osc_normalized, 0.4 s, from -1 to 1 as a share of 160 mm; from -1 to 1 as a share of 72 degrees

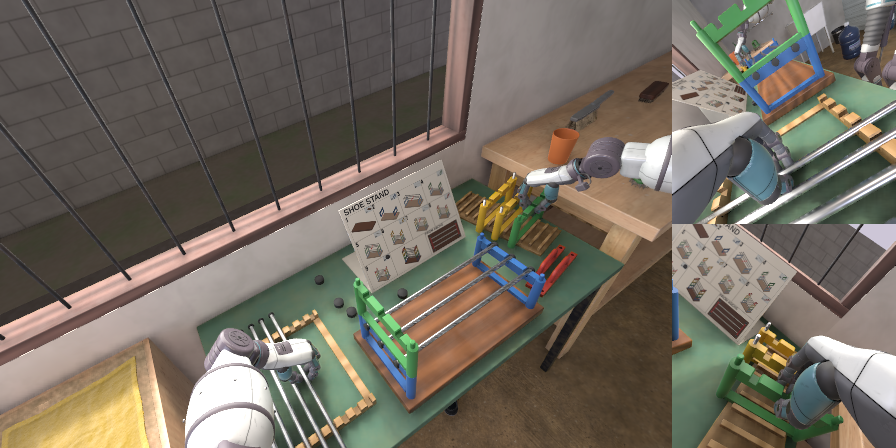R 682 -467 118, 3 0 -100, 98 20 3, 12, tips 21 42 153, 34 74 154, 9 74 154. L 666 409 24, 0 -4 -100, 0 100 -4, 8, tips 21 -43 152, 34 -72 154, 8 -72 154. Base. Camera 211 444 918, 68 -30 -67, -51 -85 -13

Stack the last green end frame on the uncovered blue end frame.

[-0.008, 0.016, 0.346, 0.000, 0.001, 0.017, 1.00, 0.000, 0.000, 0.000, 0.000, 0.000, 0.000, 0.000, 0.000, 0.000, -0.004, 0.004, 0.104, 0.000, 0.000, 0.000, 1.00, 0.000, 0.000, 0.000, -0.001, 0.009, 0.003, 0.000, 0.000, 0.000, 0.000, 0.000, 0.000]
